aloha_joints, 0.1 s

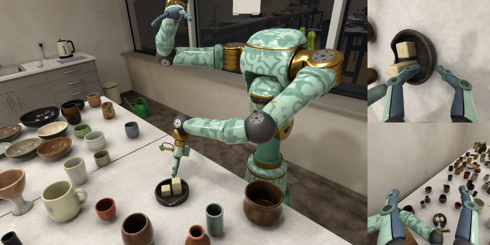R joints 91 51 -32 120 86 -72 120, 368 -101 503, 69 68 -24, 69 -72 -5, 83, tips 0 -50 96, 0 49 97. L joints 68 -3 -90 72 -142 87 -59, 441 -80 36, 47 16 -87, -63 -63 -46, 23, tips 0 17 96, 0 -16 97. Torso joints 512. Camera 769 441 561, -53 -70 -48, -77 64 -9
[1.194, -0.046, -1.579, 1.265, -2.479, 1.525, -1.033, 0.27, 0.000, 0.017, 0.096, 0.000, -0.016, 0.097, 1.585, 0.894, -0.554, 2.087, 1.492, -1.249, 2.100, 1.00, 0.000, -0.050, 0.096, 0.000, 0.049, 0.097, 0.512]

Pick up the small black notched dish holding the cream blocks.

[1.174, -0.058, -1.596, 1.217, -2.490, 1.483, -1.044, 0.15, 0.000, 0.012, 0.096, 0.000, -0.012, 0.097, 1.585, 0.894, -0.554, 2.087, 1.492, -1.249, 2.100, 1.00, 0.000, -0.049, 0.096, 0.000, 0.049, 0.097, 0.512]
